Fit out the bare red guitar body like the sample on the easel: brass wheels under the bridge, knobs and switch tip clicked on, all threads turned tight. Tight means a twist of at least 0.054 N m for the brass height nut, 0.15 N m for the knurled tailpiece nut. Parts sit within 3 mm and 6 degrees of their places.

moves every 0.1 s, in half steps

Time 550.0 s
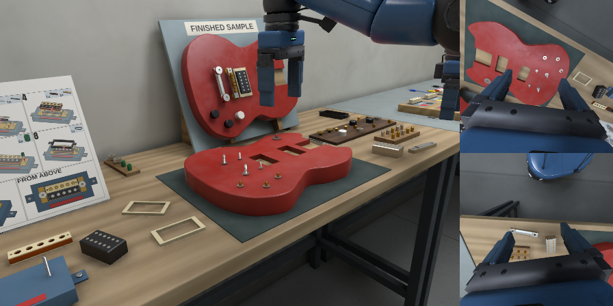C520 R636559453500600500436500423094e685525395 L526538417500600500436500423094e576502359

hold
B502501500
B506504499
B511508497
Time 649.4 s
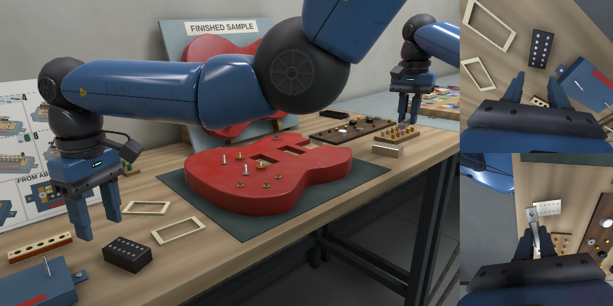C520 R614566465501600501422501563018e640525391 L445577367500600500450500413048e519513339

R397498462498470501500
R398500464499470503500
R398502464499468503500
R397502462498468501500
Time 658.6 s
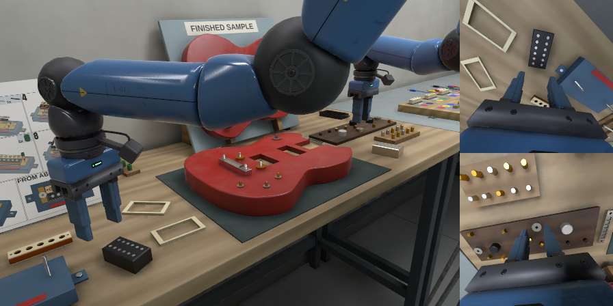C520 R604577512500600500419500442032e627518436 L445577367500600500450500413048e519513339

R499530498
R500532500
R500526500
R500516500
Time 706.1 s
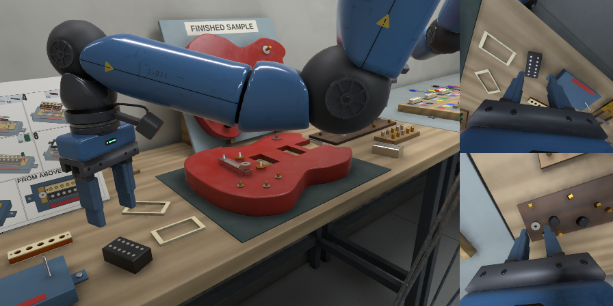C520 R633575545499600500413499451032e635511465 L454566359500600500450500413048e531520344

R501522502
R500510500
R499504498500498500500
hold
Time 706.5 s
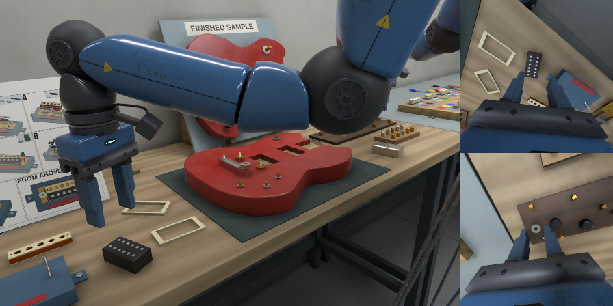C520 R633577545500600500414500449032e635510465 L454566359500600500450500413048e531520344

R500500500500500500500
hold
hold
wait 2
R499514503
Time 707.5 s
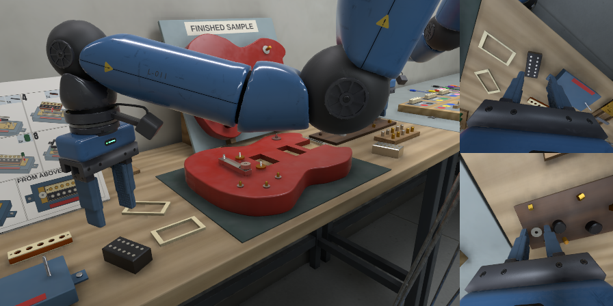C520 R633584546500600500414500450032e635509467 L454566359500600500450500413048e531520344

R500508500
R500502500
hold
hold
R500500500500500500480
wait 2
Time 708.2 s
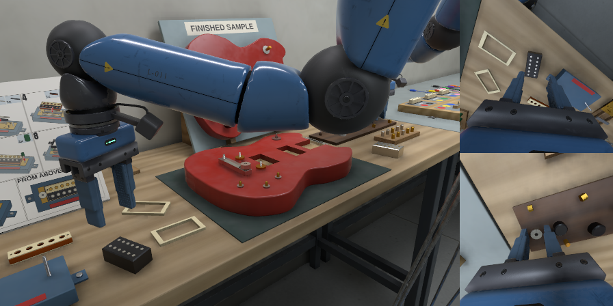C520 R632585546500600500414500450032e635509468 L454566359500600500450500413048e531520344

hold
hold
hold
hold
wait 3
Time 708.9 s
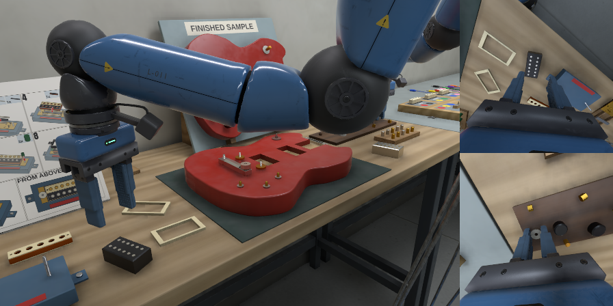C520 R632585546500600500414500450020e635509468 L454566359500600500450500413048e531520344

R500484500500498500500
R499468498500490500500
R497448495500472500500
R488434489500454500500
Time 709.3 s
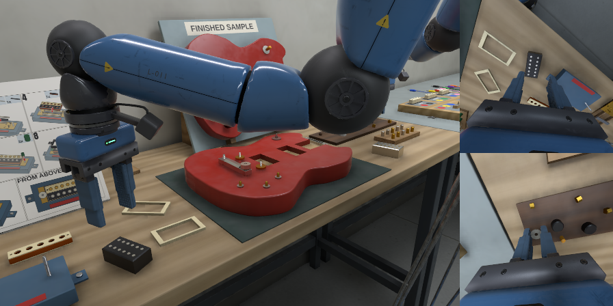C520 R632578545500600500419500441020e634510466 L454566359500600500450500413048e531520344

R467432471500446500500
R446442454500446500500
R427464440500446500500
R418486434497444499500
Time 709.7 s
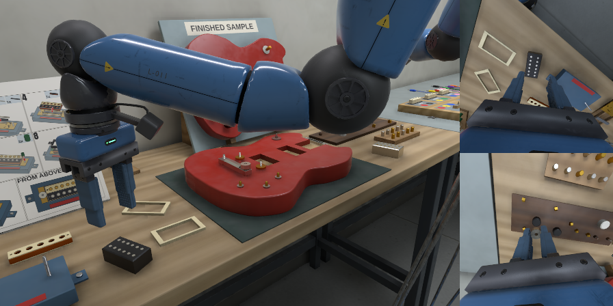C520 R621566537500600501449501414020e631515457 L454566359500600500450500413048e531520344

R416498430497444499500
R416500430498446501500
R416502430498446501500
R417500432498446501500
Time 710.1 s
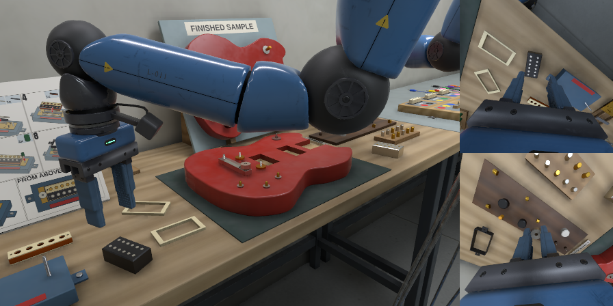C520 R605566523500600500484500401020e626519446 L454566359500600500450500413048e531520344

R417500432500446500500
R417500432501446502500
R417500432499446503500
R419500431498446501500
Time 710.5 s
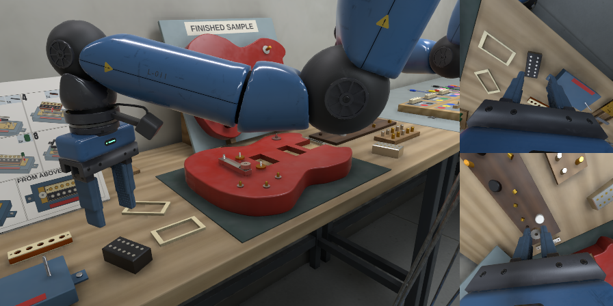C520 R584566506500600500531500405020e623522438 L454566359500600500450500413048e531520344

R419500431498446501500
R417500432498446501500
R417500432500446500500
R417500432500446500500
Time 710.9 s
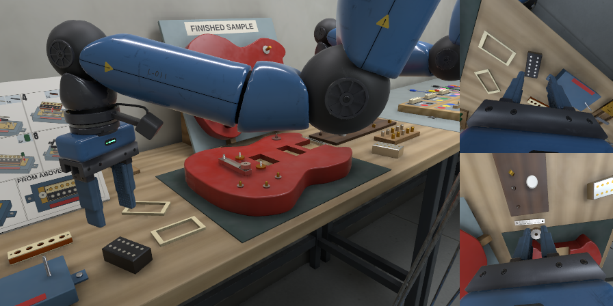C520 R566566491501600500567500425020e619522433 L454566359500600500450500413048e531520344

R417498432498446501500
R417498432498446501500
R417500432498446501500
R417500432498446501500
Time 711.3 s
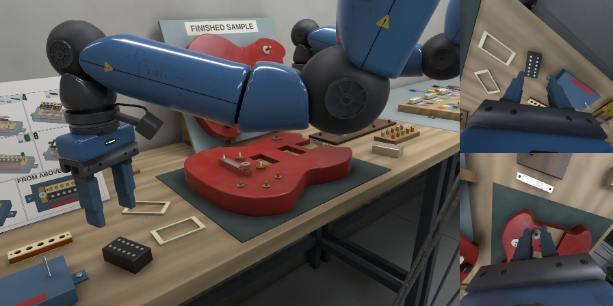C520 R548566476501600500591499459020e612521431 L454566359500600500450500413048e531520344

R417498432499446503500
R418498434499446503500
R420500433500446500500
R417500432500446500500
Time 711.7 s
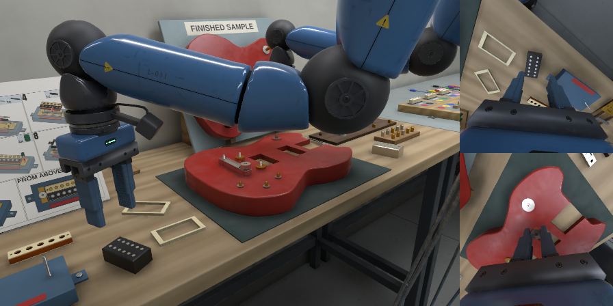C520 R530566461501600500600499500020e602518430 L454566359500600500450500413048e531520344

R417498432498446501500
R417498432498448501500
R417498432499448503500
R420498433501446502500
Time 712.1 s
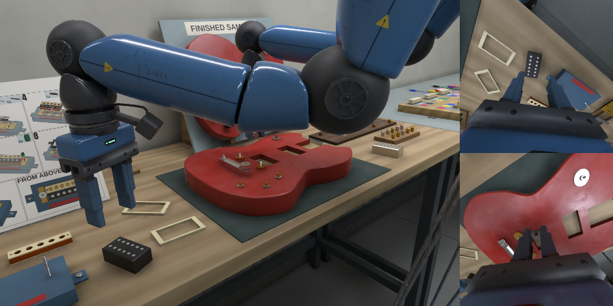C520 R513566448501600500594499535020e588511427 L454566359500600500450500413048e532520344

R422498436500446500500
R428498442498446501500
R449498459498450501500
R470500476498458501500
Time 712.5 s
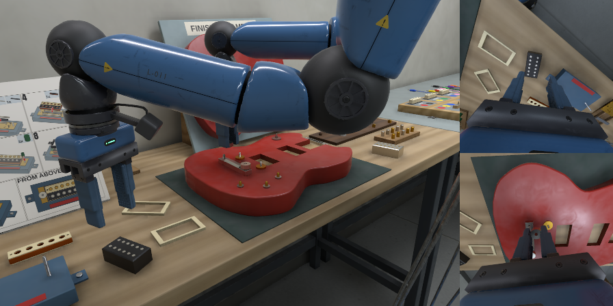C520 R497566434501600500571499570020e575501423 L454566359500600500450500413048e532520344

R485500488498472501500
R494498494501484502500
hold
R499498498
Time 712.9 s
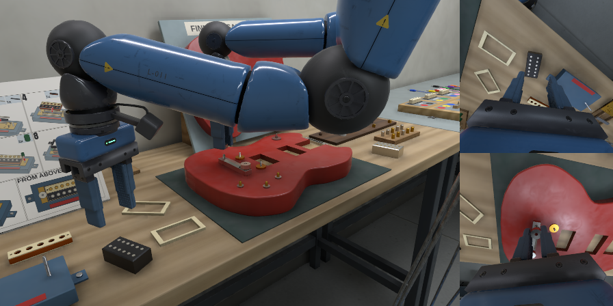C520 R494566432500600500557500582020e573500422 L454566359500600500450500413048e531520343

hold
hold
hold
hold
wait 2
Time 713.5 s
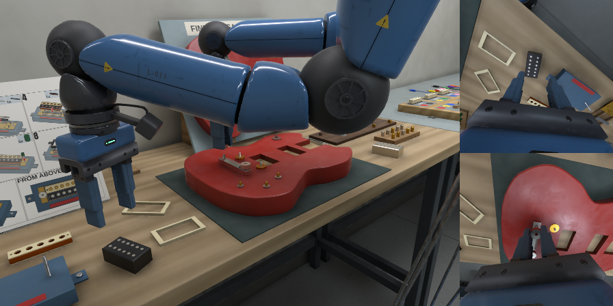C520 R494566432500600500557500582020e573500422 L454566359500600500450500413048e531520344

R503508501
R503518501
R501518502
R498514501
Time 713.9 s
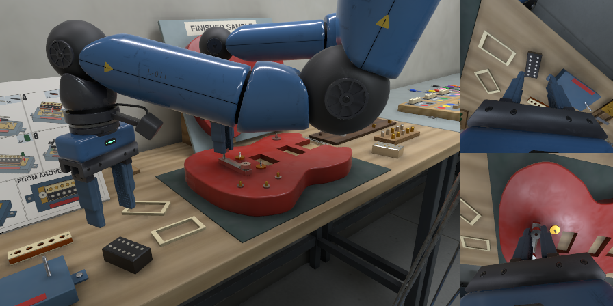C520 R494569432500600500557500582020e573499423 L454566359500600500450500413048e531520344

R500512500
R502510499
R500510500
R498504501
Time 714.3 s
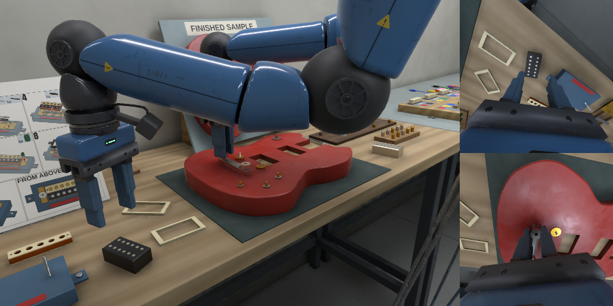C520 R494571432500600500557500582020e572499423 L454566359500600500450500413048e531520343

hold
hold
R500500500500544500500
R500500500500588500500
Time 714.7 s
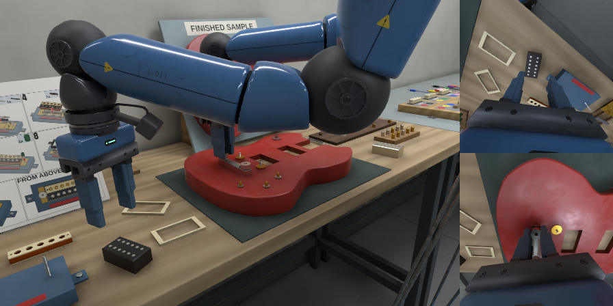C520 R494571432500600500567500574020e572499423 L454566359500600500450500413048e531520343

R500500500500604500500
R500500500500604500500
R501500502500604500500
R501500502500606500500
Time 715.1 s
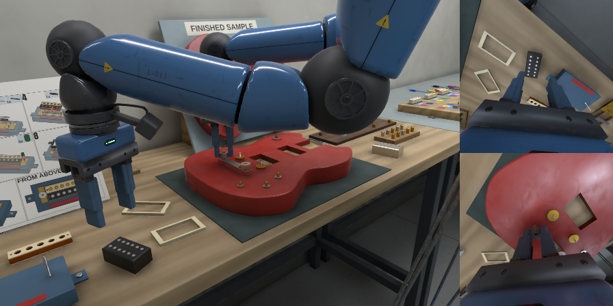C520 R494571432500600500600500494020e572499423 L454566359500600500450500413048e531520344

R501500502500606500500
R501500502500606500500
R501500502500606500500
R501500502500606500500
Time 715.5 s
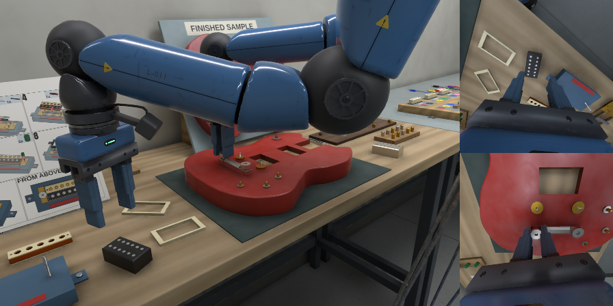C520 R494571432500600499565500424020e572499423 L454566359500600500450500413048e531520343

R501500502502604499500
R501500502502604499500
R503500501500606500500
R503500501500606500500
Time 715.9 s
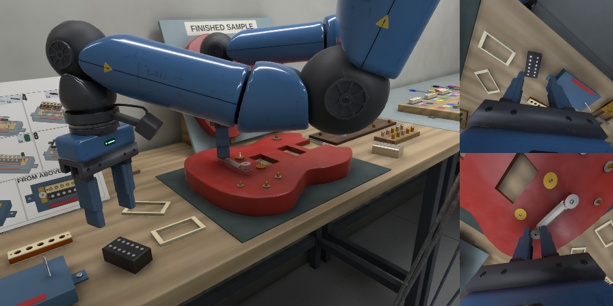C520 R494571432499600500491500400020e573499423 L454566359500600500450500413048e531520344

R503500501500606500500
R502500499500606500500
R502500499500604500500
R502500499500604500500
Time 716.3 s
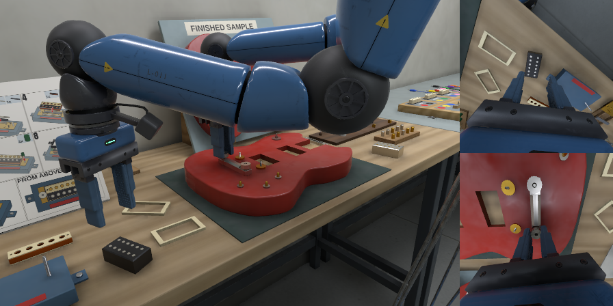C520 R494571432499600500422499437020e573500423 L454566359500600500450500413048e531520344

R502500499500606500500
R502500499500606500500
R502500499500606500500
R502500499500606500500
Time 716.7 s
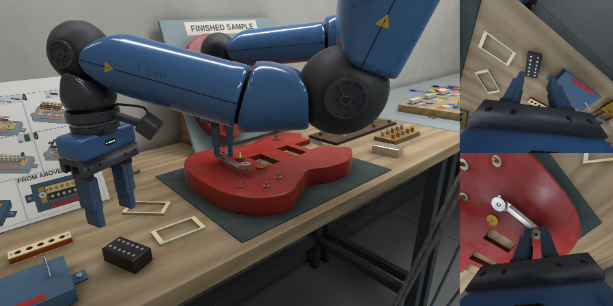C520 R494571432499600500401499512020e573500423 L454566359500600500450500413048e531520344

R500500500499604498500
R500500500499604498500
R500500500500606500500
R500500500500606500500
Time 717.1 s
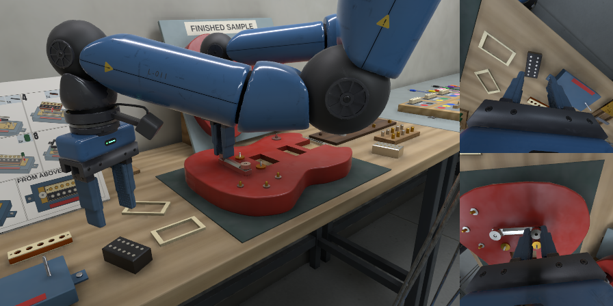C520 R494571432500600500432500573020e572499423 L454566359500600500450500413048e532520344

R500500500500606500500
R500500500500598500500
R500500500500560500500
R500500500500522500500
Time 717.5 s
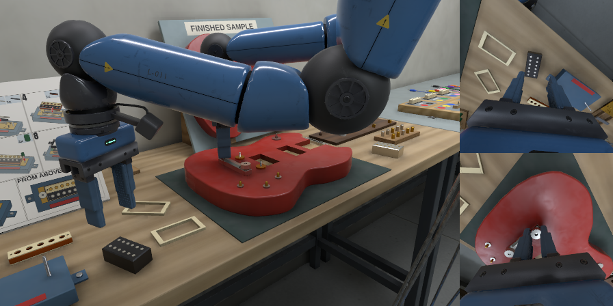C520 R494571432500600500492500600020e572499423 L454566359500600500450500413048e531520343

hold
hold
R500500500500500500510
R500500500500500500508
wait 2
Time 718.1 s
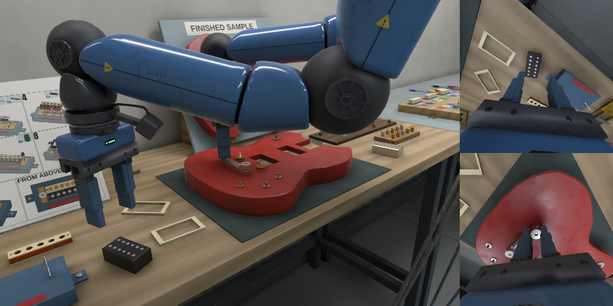C520 R494571432500600500493500600025e573499423 L454566359500600500450500413048e531520344

hold
hold
R500500500500492500500
R500500500500452500500
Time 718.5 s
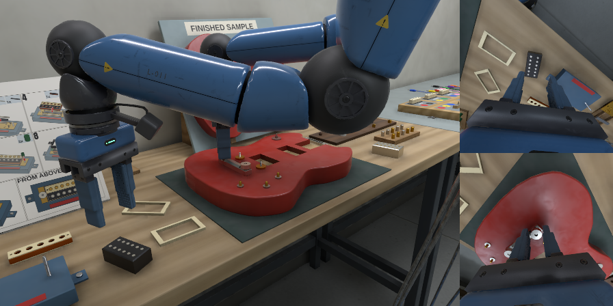C520 R494572432500600500490500600028e572499423 L454566359500600500450500413048e531520344

R500498500500412500500
R500498500500394500500
R500500500500390500500
R500500500500390500500
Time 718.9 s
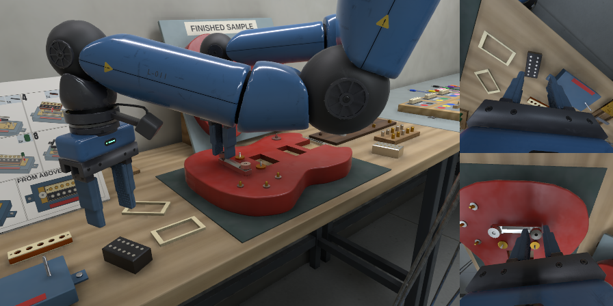C520 R494572432500600500419500559028e572499423 L454566359500600500450500413048e531520344

R500500500500390500500
R502500499500390500500
R502500499500390500500
R500498500500390500500
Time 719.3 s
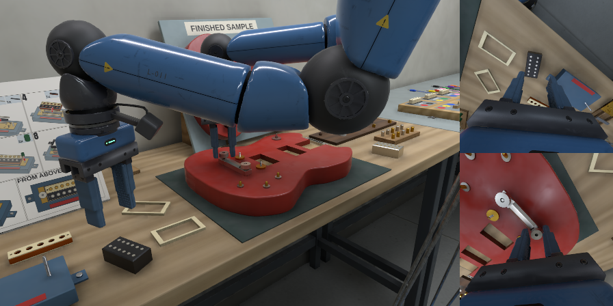C520 R494572432500600500401500490028e573500422 L454566359500600500450500413048e531520344

R500498500500390500500
R500498500500390500500
R500500500499390498500
R500500500499390498500
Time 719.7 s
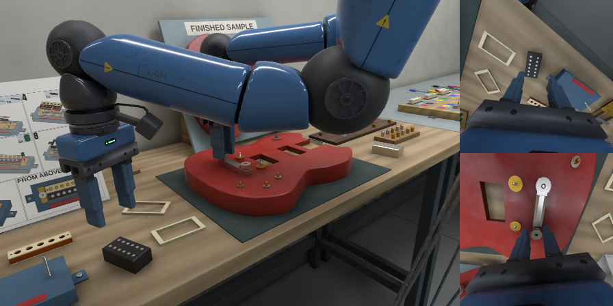C520 R494571432500600500450500413028e572499423 L454566359500600500450500413048e531520344

R500498500500390500500
R502498499500390500500
R502500499500388500500
R500500500500388500500
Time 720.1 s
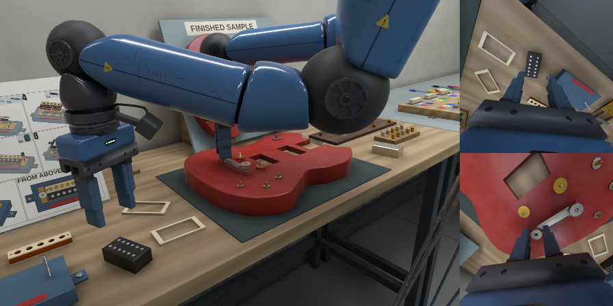C520 R494571432500600500531500405028e572499423 L454566359500600500450500413048e531520344

R500500500500390500500
R500498500500390500500
R500500500500390500500
R500500500500390500500
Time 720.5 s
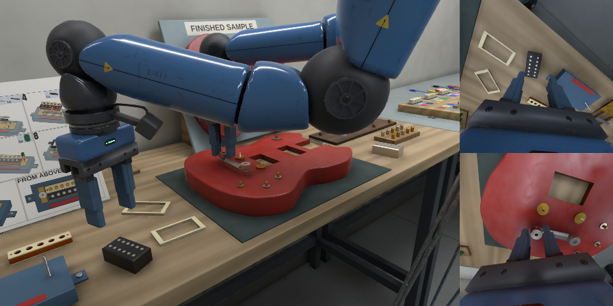C520 R494572432500600500592500460028e572499423 L454566359500600500450500413048e531520344

R502498499498390501500
R502498499498390501500
R501500502500390500500
R500500500500390500500
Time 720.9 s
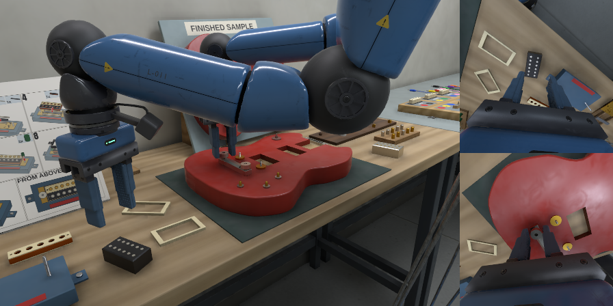C520 R494571432500600500591500541028e572499423 L454566359500600500450500413048e531520344

R500500500500390500500
R500500500500390500500
R500498500500398500500
R500498500500436500500
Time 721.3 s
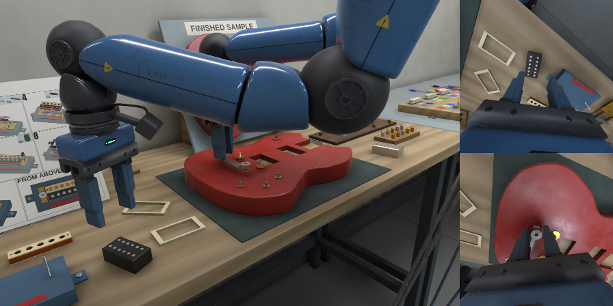C520 R494571432501600500537500593028e572499423 L454566359500600500450500413048e531520344

hold
hold
R500500500500500500483
hold
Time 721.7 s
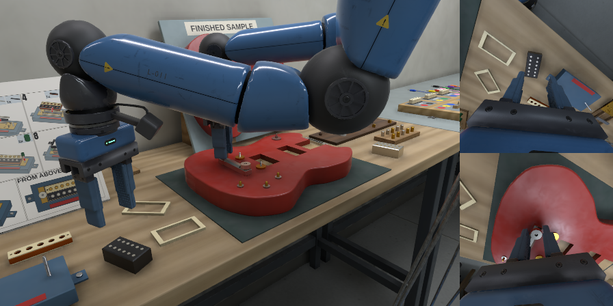C520 R494571432501600500533500594026e572499423 L454566359500600500450500413048e531520344

hold
hold
R502498499500508500500
R502498499500546500500
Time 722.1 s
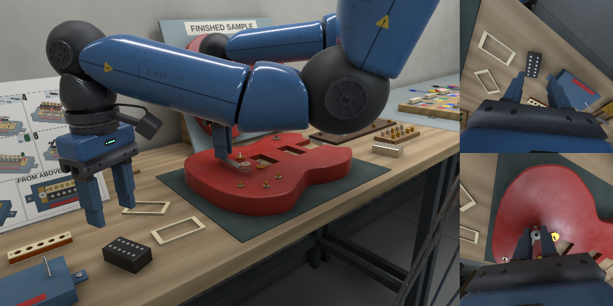C520 R494571432501600500540500592021e572499423 L454566359500600500450500413048e531520343

R502498499500588500500
R502498499500606500500
R502498499500610500500
R502498499500612500500
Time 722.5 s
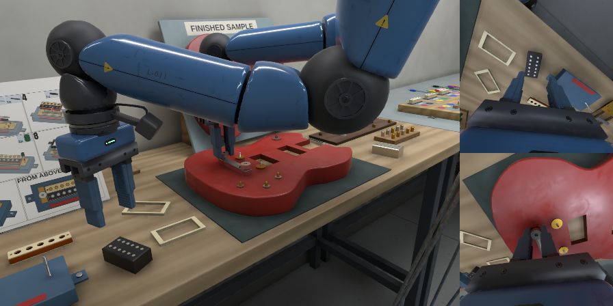C520 R494571432500600500594500535021e572499423 L454566359500600500450500413048e531520344

R502498499500610500500
R500498500502610499500
R500500500502610499500
R499498498500610500500
